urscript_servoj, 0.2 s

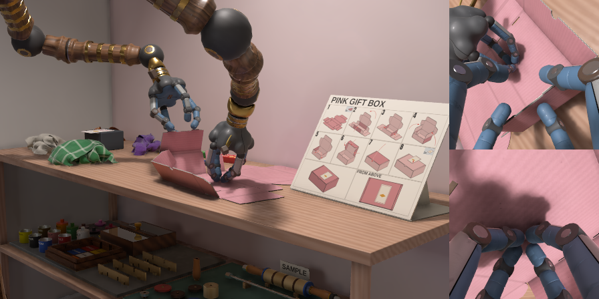R joints 35 57 -104 80 76 -55 -45, 664 -13 22, 0 41 -91, -1 91 41, 10, tips 0 -13 176, 16 0 179, 0 17 179, -17 0 179. L joints 65 58 -103 102 90 -59 32, 607 126 165, 2 -67 -74, -100 -2 -1, 60, tips 0 39 178, 40 0 179, 0 -40 179, -40 0 179. Torso joints 495. Base. Camera -323 -1514 373, 55 82 -15, 83 -55 0
servoj([0.6109, 0.9950, -1.8088, 1.3948, 1.3196, -0.9561, -0.7783]) # right
rq_move(242) # right
set_thumb([0.000, -0.013, 0.176]) # right
set_index([0.016, 0.000, 0.179]) # right
set_middle([0.000, 0.017, 0.179]) # right
set_ring([-0.017, 0.000, 0.179]) # right
servoj([1.1412, 1.0065, -1.7919, 1.7856, 1.5762, -1.0352, 0.5517]) # left
rq_move(177) # left
set_thumb([0.000, 0.039, 0.178]) # left
set_index([0.040, 0.000, 0.179]) # left
set_middle([0.000, -0.040, 0.179]) # left
set_ring([-0.040, 0.000, 0.179]) # left
set_torso([0.495])
set_base([0.000, 0.000, 0.0000])

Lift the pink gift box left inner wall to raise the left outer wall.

servoj([0.5969, 0.9734, -1.8131, 1.3559, 1.3189, -0.9363, -0.8029]) # right
rq_move(196) # right
set_thumb([0.000, -0.049, 0.189]) # right
set_index([0.024, -0.001, 0.182]) # right
set_ring([-0.018, -0.001, 0.179]) # right
servoj([1.1680, 1.0255, -1.7925, 1.7681, 1.5850, -1.0697, 0.5221]) # left
set_thumb([0.000, 0.040, 0.178]) # left
set_index([0.040, 0.000, 0.178]) # left
set_middle([0.000, -0.039, 0.179]) # left
set_ring([-0.042, 0.000, 0.180]) # left
set_base([0.000, 0.000, 0.0001])
